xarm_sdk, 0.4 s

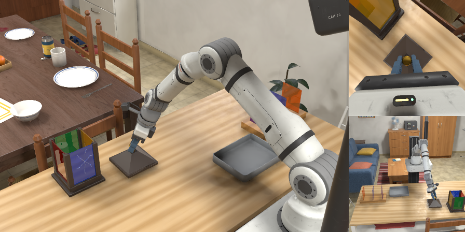R 748 84 88, 31 28 -91, 67 -74 0, 25. Base. Camera -368 846 1097, 63 -55 -55, -65 -76 0
arm.set_servo_cartesian([748.1, 83.9, 88.4, 179.9, -25.0, 42.4])
arm.set_gripper_position(192)
base.move(0.0, 0.0, 0.0)

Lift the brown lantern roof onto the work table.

arm.set_servo_cartesian([748.0, 83.9, 74.3, 179.9, -25.1, 42.4])
arm.set_gripper_position(323)
base.move(0.1, 0.0, 0.0)
